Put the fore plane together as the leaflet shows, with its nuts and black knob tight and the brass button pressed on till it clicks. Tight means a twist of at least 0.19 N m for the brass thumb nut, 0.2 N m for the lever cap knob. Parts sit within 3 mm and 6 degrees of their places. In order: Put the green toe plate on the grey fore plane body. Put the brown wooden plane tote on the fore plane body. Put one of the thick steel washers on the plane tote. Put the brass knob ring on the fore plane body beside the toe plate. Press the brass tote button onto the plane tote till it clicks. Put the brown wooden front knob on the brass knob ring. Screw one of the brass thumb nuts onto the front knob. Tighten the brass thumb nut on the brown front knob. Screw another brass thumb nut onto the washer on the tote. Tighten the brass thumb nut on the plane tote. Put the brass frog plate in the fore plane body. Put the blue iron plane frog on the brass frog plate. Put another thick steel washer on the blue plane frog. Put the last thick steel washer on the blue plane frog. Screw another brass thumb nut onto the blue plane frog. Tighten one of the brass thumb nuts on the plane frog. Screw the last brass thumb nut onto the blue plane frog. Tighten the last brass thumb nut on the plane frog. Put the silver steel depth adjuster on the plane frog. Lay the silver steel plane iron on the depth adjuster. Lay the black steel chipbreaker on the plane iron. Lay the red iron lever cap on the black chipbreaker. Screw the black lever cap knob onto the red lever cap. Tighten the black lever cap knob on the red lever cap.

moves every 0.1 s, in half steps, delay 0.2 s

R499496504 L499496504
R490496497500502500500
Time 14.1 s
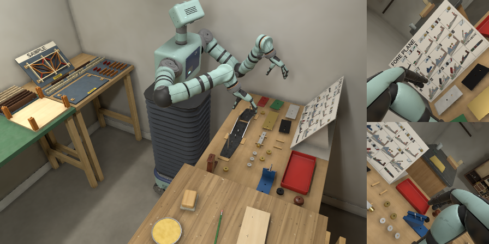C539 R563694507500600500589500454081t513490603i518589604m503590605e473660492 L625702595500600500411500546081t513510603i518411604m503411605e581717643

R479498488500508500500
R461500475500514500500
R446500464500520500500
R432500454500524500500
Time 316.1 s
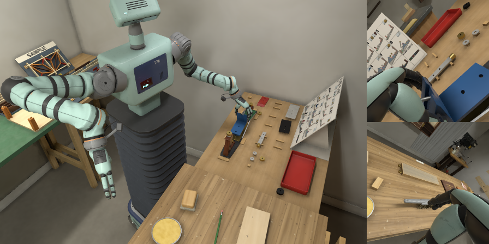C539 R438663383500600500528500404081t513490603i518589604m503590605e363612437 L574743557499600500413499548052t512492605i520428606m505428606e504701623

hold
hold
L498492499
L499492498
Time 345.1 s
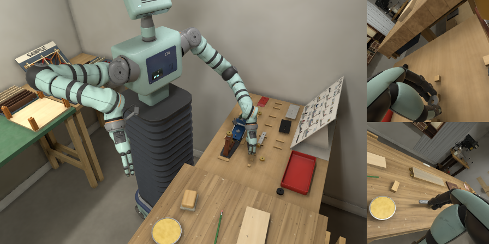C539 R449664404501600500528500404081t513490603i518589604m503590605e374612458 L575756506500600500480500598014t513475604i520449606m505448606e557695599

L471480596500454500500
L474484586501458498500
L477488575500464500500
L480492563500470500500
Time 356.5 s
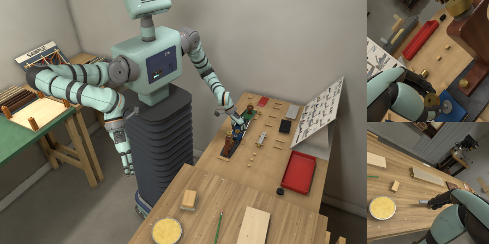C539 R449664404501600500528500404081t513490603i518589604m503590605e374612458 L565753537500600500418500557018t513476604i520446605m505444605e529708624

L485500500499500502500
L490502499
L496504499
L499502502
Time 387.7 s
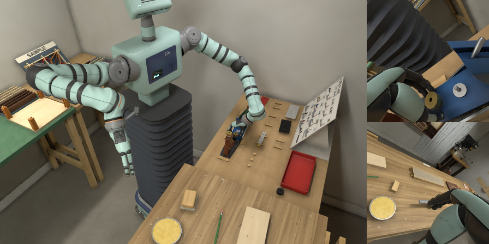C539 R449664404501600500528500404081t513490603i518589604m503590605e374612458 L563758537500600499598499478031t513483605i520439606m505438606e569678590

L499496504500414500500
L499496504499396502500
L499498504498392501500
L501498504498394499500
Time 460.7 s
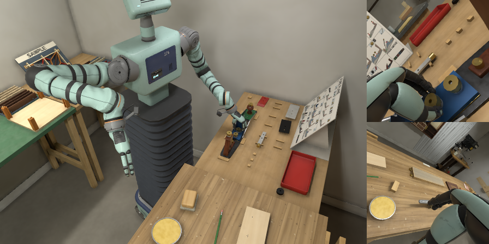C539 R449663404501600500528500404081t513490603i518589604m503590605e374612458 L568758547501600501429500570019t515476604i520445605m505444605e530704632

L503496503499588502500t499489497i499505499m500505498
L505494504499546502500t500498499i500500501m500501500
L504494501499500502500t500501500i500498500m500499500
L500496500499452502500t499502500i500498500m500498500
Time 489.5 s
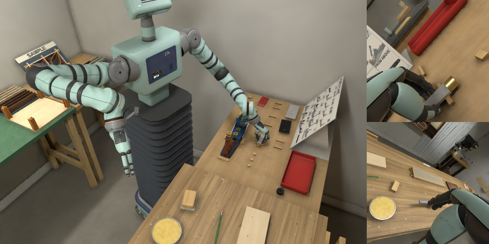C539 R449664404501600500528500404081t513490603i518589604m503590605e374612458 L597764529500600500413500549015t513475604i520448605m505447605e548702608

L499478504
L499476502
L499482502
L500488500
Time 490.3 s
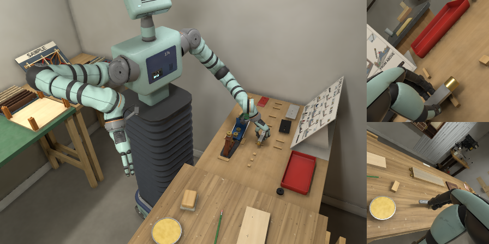C539 R449664404501600500528500404081t513490603i518589604m503590605e374612458 L597760530500600500413500549015t513475604i520448605m505447605e549701609

Le479516494
Le454534485
Le444540478
Le441538473
Le443534467
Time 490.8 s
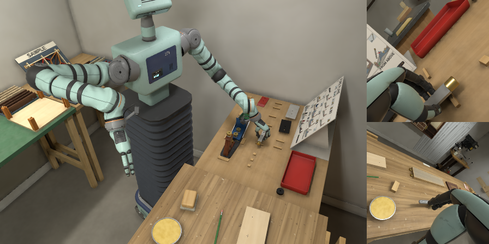C539 R449663404500600500528500404081t513490603i518589604m503590605e374612458 L597760530499600500413500549015t513475604i520448605m505447605e541706606

hold
Le484508491
L499496502
hold
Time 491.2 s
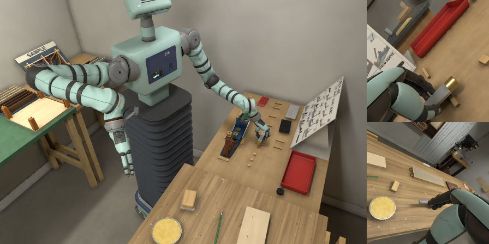C539 R449664404501600500528500404081t513490603i518589604m503590605e374612458 L597760530500600500413500549015t513475604i520448605m505447605e534711601

hold
L494492513495500503500
L486484527488500505500
L479476544480498511500
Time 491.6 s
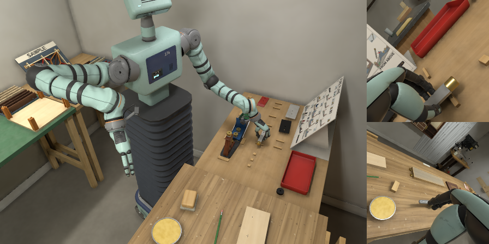C539 R449664404501600500528500404081t513490603i518589604m503590605e374612458 L596759531498600497413500549015t513475604i520448605m505447605e533711602

L475468557473498515500
L471448565465500521500
L471428567458500523500
L471422565456500525500
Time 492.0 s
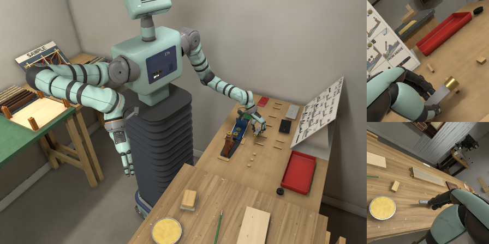C539 R449664404501600500528500404081t513490603i518589604m503590605e374612458 L591752541489597478412500548015t513475604i520448605m505447605e528710618

L472426563457500525500
L472442561462500523500
L472462556467500520500
L474486549473500515500
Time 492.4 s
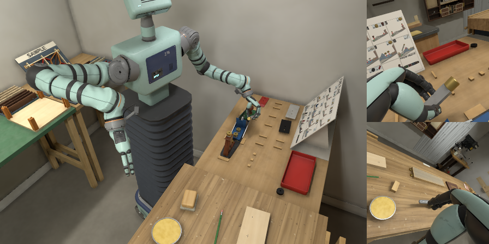C539 R449663404501600500528500404081t513490603i518589604m503590605e374612458 L583736555472581448412500547015t513475604i520448605m505447605e522703638

L477502537478500510500
L482508518488500507500i498509497
L489510501495500505500
L495506496
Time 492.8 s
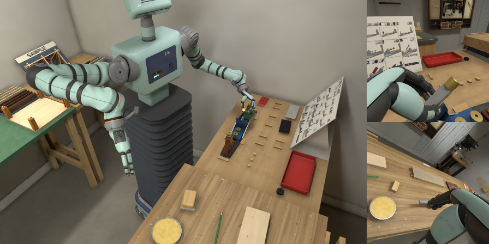C539 R449663404501600500528500404081t513490603i518589604m503590605e374612458 L578736561467571438412501547015t513475604i520448605m505447605e516700645

hold
hold
hold
L496500507498500499500
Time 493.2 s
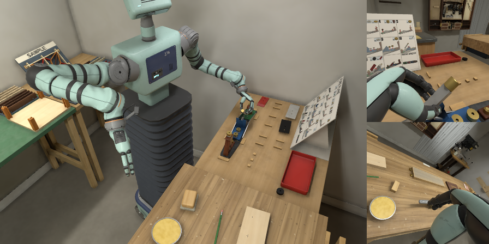C539 R449664404501600500528500404081t513490603i518589604m503590605e374612458 L577737560467571437412500547015t513475604i519448605m505448605e515701645

L492504512496498501500
L494504507
L496502499500500500500
L497502497
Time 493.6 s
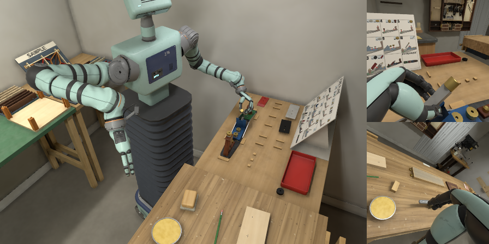C539 R449663404501600500528500404081t513490603i518589604m503590605e374612458 L576738561467569436411501546015t513475604i519448605m505448605e513701645

hold
hold
hold
L500498500
hold
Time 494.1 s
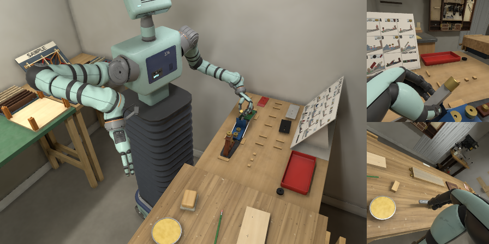C539 R449663404501600500528500404081t513490603i518589604m503590605e374612458 L576739561467569436411501546015t513475604i519448605m505448605e513701645

L499500498
L499502496
L497502495
L497502497
L498502499
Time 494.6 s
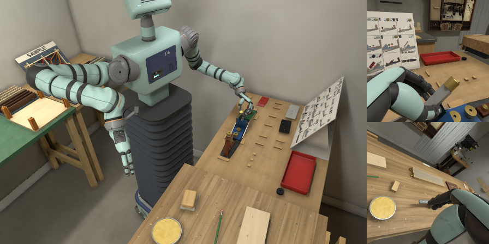C539 R449663404501600500528500404081t513490603i518589604m503590605e374612458 L575740560467569436411501547015t513475604i519448605m505448605e513702644

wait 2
L500496500
hold
L500498500
L499500496506504500500
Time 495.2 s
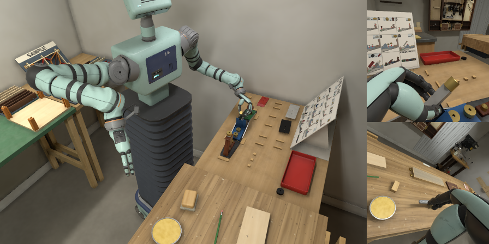C539 R449663404501600500528500404081t513490603i518589604m503590605e374612458 L575740559467570436411501546015t513475604i519448605m505448605e513702644

L498500493512506501500
L500500494510504501500
L499500496506504500500
L497502495
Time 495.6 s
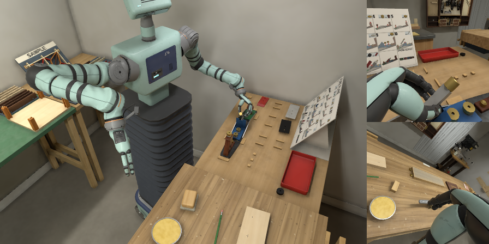C539 R449663404501600500528500404081t513490603i518589604m503590605e374612458 L575741558465573441413498549015t512475604i519448605m505448605e515702644

L497502495500500500500
L496500499497496497500
L496500501495494496500
L496500501492494498500
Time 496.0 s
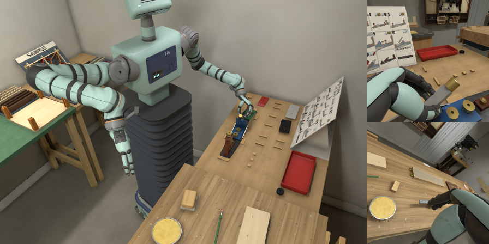C539 R449663404501600500528500404081t513490603i518589604m503590605e374612458 L574742558467573441412499548015t512475604i519448605m505448605e515702643

L498500499489496501500
L501500502484498506500
L503500505481500509500
L501502502488500507500
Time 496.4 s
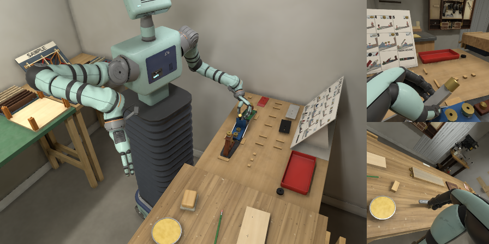C539 R449663404501600500528500404081t513490603i518589604m503590605e374612458 L574742557467568434411501546015t512475604i519448605m505448605e512703642

L499502498
L497504495
L495504495t500489497i500506498m500505498
Lt500496499i500502499m500502499
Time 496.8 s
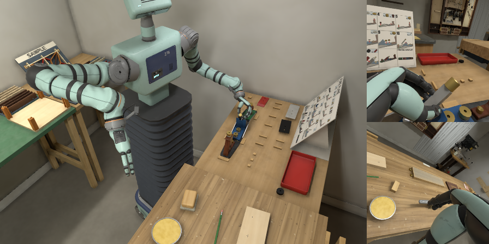C539 R449663404501600500528500404081t513490603i518589604m503590605e374612458 L574743557465563431411501546015t512475604i519448605m505448605e512704642

Lt500501500i500499500m500499500
Lt500501500i499498500m500499500
Lt500502500i499498500m500498500
Lt500502500i500497500m500497500
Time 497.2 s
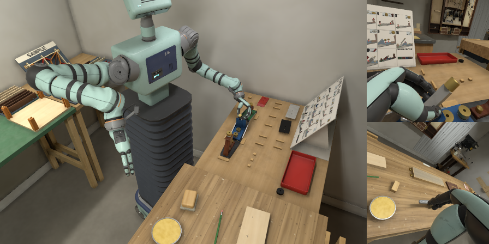C539 R449663404501600500528500404081t513490603i518589604m503590605e374612458 L574744557465563431411501546018t512477604i519446605m505447605e511704641

Lt500504500i500495500m500494500
Lt501505500i501495500m500493500
Lt501505500m500493501
Lt501505500m500495501
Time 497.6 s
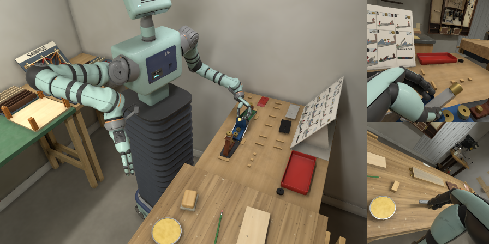C539 R449663404501600500528500404081t513490603i518589604m503590605e374612458 L574744556465563431411501546025t512480604i519442605m505442605e511704641

Lm500498501
Lt500501500
Lt500498500
hold
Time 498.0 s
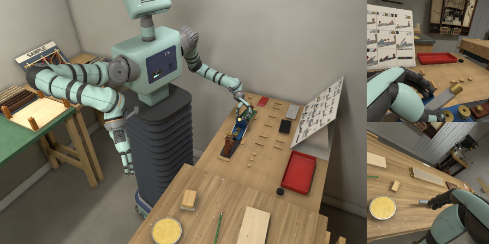C539 R449663404501600500528500404081t513490603i518589604m503590605e374612458 L574744557465563431411501546029t513482604i520441605m505439605e511704641

Lm500500501
L502500501t500498500i500502500m500502500
L506502510509500496500t500496500i500504500m500505500
L511506520519502493500m500505500
L513512527514502496500t500496500i500504500m500505500
L515516527t500494500i500504500m500505500e502498501
L511514520t500491500i500504500m500505500
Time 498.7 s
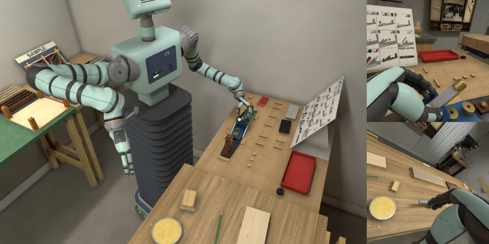C539 R449664404501600500528500404081t513490603i518589604m503590605e374612458 L576746560467570437412500547021t513478604i520444605m505444605e513702643

L505510512t500497500i500504500m500505500
L501506502t500497500i500504500m500504500
L499504498t499500500i500501500m500501500
L497502497t500494498i500502499m500503498
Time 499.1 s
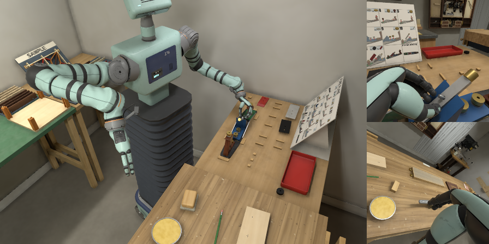C539 R449663404501600500528500404081t513490603i518589604m503590605e374612458 L577749563467570437412500547010t513472604i520449605m505450605e513703643

L497502497t500497500i500502500m500501500
L497502495t500496499i500502500m500503499
L499502496t501492498i499505499m500504499
L499504498t501487495i499507497m500507497
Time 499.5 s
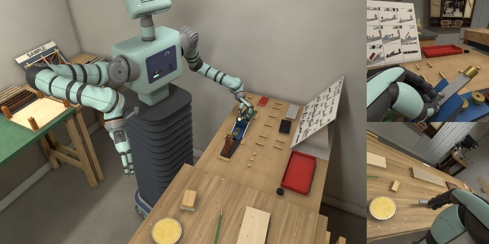C539 R449663404501600500528500404081t513490603i518589604m503590605e374612458 L576750562467570437412500547005t513469604i520451605m505452605e513703642

L499504498
L499500498t499505502i501497501m500498501
Lt499507503m500495502
Li501496502
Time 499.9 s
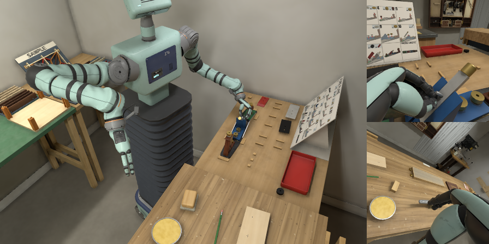C539 R449663404501600500528500404081t513490603i518589604m503590605e374612458 L576750562467570437412500547000t513462601i519455603m505457603e513704641

Lt500506502i501496502
L498500499t500506502i500496502m500498501
L503492505t500506502m500498501
L509482513t500509502i500493502m500496501
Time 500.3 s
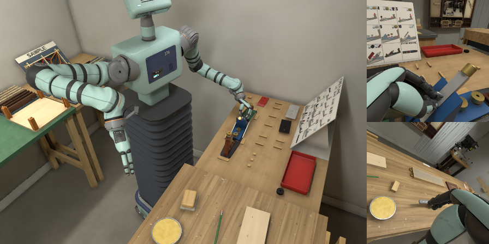C539 R449663405501600500528500404081t513490603i518589604m503590605e374612458 L576750562467570437412500547001t513466604i520453605m505452605e513704641

L518472524t500511500i500491500m500491500
L531468530t500513499i500488499m500487500
L550470531t500515499i500485499m500484500
L563474528t500517499i500483499m500482500
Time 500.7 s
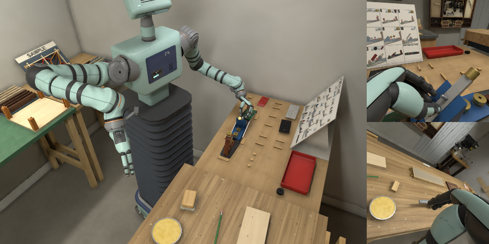C539 R449664404501600500528500404081t513490603i518589604m503590605e374612458 L579746565467570437412500547018t513476605i520445606m505446605e515700645

L564480524t500518500i500482500m500482500
L559484521t500514500i500487500m500486500
L549486518
L538488513
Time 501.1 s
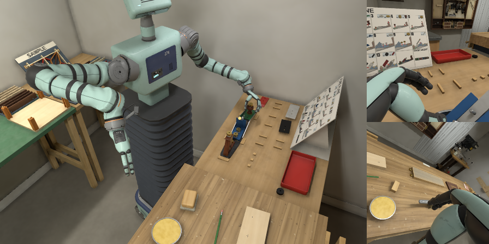C539 R449663404501600500528500404081t513490603i518589604m503590605e374612458 L594741572466570437412500547062t513497605i520423606m505423606e525697645

L524490509
L515494506
L507496504
L501496502
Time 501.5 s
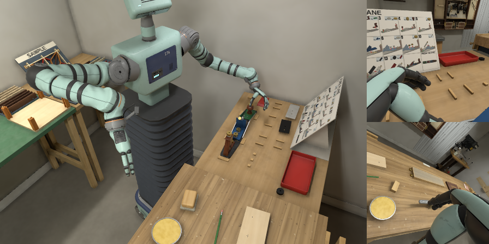C539 R449663404501600500528500404081t513490603i518589604m503590605e374612458 L600740574466570437412500547068t513501604i520421606m505420606e530696643

hold
hold
hold
L500498500
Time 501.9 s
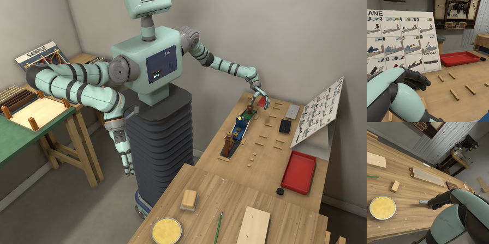C539 R449663404501600500528500404081t513490603i518589604m503590605e374612458 L600739574467570437412500547068t513501604i520421606m505420606e530696643

B502504500
B509515499
B517527498
B522534497
B522534497
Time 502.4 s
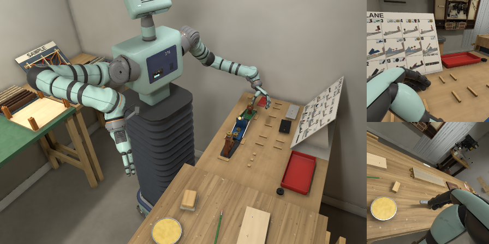C539 R452664406502600500528500404081t513490603i518589604m503590605e381612460 L605738575467571437412501547068t513501604i520421606m505420606e537696645

B517527498
B509513499
hold
hold
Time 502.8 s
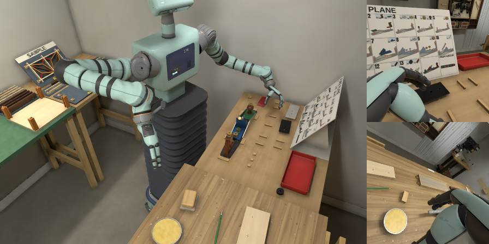C539 R472663410499600500527500404081t513490603i518589604m503590605e393612463 L624741579465570437412499548068t513501604i520421606m505420606e551696648

hold
hold
hold
hold
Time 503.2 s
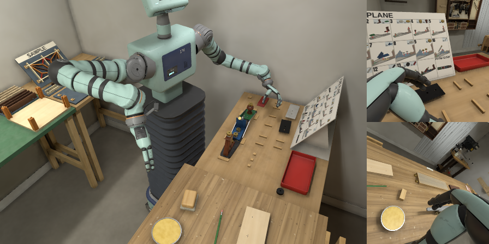C539 R465664409501600500527500404081t513490603i518589604m503590605e393612463 L618738577467571438412500548068t513501604i520421606m505420606e551696647

hold
hold
hold
L503494503505500495500
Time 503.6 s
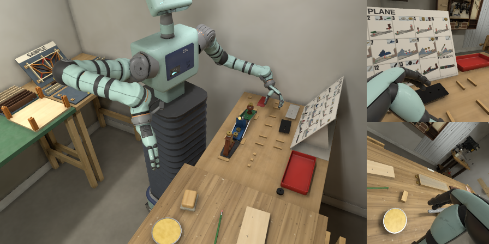C539 R469663409500600500527500404081t513490603i518589604m503590605e393612463 L622740578466570437412499548068t513501604i520421606m505420606e551696647

L521502508513500491500
L542512512522500488500
L562518517530500483500
L576522524540500478500
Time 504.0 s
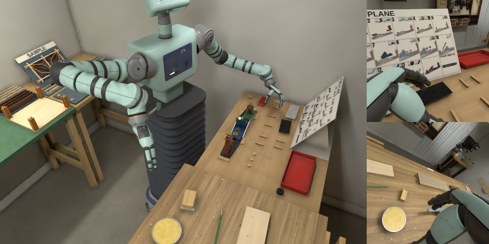C539 R466664409501600500527500404081t513490603i518589604m503590605e393612463 L625741579470578445412500548068t513501604i520421606m505420606e555695646

L582526527544500475500
L580524525544500475500
L575522523543500475500
L565520520538500477500
